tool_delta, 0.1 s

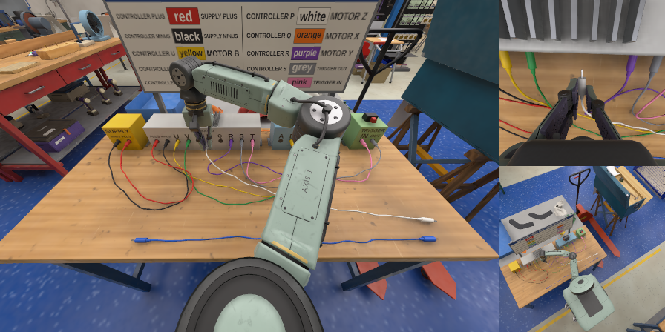R -162 393 491, 1 100 2, 100 -1 3, 11. Base. Head 0 46. Camera 477, 0 72 69, 100 0 0

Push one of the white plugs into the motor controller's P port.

R508499519500501502489 B500500500 E501500
